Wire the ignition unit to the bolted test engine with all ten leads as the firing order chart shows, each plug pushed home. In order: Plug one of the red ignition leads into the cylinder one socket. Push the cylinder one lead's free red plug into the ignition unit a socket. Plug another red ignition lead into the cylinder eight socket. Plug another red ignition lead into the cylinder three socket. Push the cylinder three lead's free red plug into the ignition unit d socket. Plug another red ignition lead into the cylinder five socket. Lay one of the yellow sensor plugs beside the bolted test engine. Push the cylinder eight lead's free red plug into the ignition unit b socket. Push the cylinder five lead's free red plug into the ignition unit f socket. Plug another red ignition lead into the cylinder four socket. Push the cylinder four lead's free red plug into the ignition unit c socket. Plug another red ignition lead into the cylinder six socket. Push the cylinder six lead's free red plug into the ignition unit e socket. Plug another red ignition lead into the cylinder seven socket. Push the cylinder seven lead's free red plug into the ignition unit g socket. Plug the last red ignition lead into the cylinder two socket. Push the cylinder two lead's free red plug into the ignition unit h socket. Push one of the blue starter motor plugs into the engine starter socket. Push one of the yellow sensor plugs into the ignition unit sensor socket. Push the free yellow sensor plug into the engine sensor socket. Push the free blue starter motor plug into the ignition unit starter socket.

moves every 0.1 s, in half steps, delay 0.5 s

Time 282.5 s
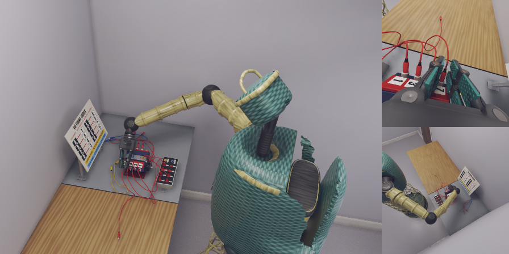C540 R436853571490571430401500514016e552772640

R502440471511546457504
R503456454512552454500
R504472438512556454508
R507486424513558456500
R507494413513558458505
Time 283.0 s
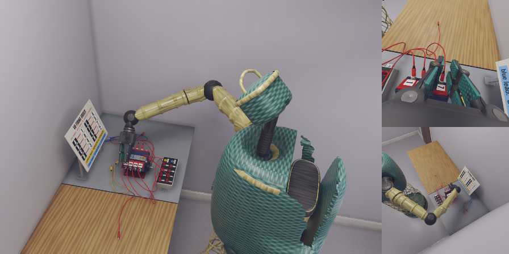C540 R436840572490574433404512527016e553761642

R506498412513558463500e442452473
R505500414512558465500
R507500413513560467505
R508502413513560469500
R507498413512560471505
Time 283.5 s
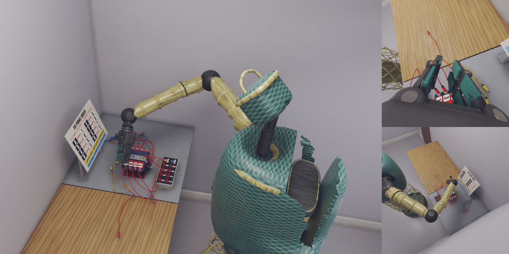C540 R437831557492584447441539571028e542745639

R507500413513562473500
R507502413514562475505
R505512416515562477500
R506524418515564479505
R507546420516566481500
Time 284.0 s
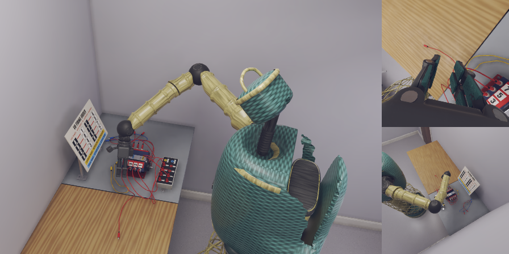C540 R438831534494592462499538592037e524731628

R506566422517568483500
R507582424516570485505
R505594425516572487500
R504600429518568491505
R505600438517560493500
